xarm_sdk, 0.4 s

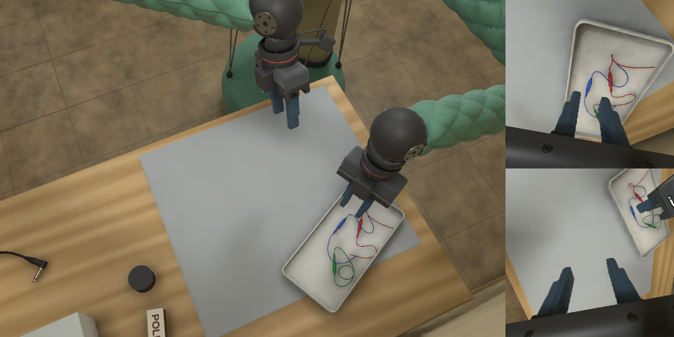R 659 290 173, 24 26 -94, 50 80 35, 45. L 725 478 71, 29 -6 -95, 20 98 0, 26. Camera 1091 463 914, -37 -21 -90, -48 88 -1
right.set_servo_cartesian([658.8, 289.8, 172.9, 159.7, 3.6, 146.7])
right.set_gripper_position(348)
left.set_servo_cartesian([725.1, 477.5, 70.6, 179.9, 17.3, 168.6])
left.set_gripper_position(197)

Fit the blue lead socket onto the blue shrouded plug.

right.set_servo_cartesian([659.0, 289.8, 172.8, 159.7, 3.6, 146.7])
left.set_servo_cartesian([706.1, 481.3, 133.3, 179.9, 17.2, 168.6])
left.set_gripper_position(345)
